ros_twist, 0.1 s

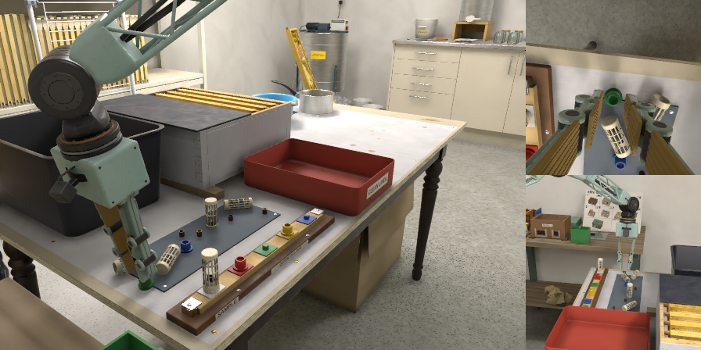R 794 619 818, 0 -21 -98, 100 0 0, 31. Camera 219 1003 1250, 56 -74 -37, -79 -61 0

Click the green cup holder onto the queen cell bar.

twist: {linear: {x: 0.004, y: -0.013, z: -0.068}, angular: {x: 0.00, y: 0.00, z: 0.00}}
gripper: {position: 0.031}
